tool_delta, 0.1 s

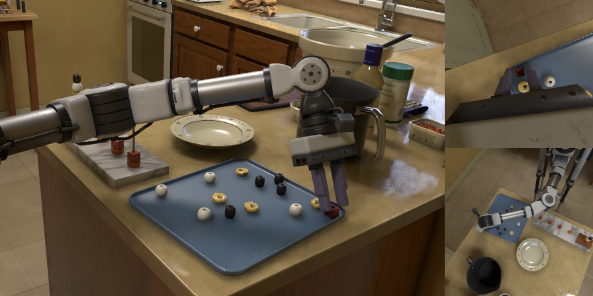R 225 433 764, 25 88 -40, -85 0 -53, 29. Camera 466, 3 41 91, 100 -7 0

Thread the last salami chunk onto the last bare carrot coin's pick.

R498500504500500500495
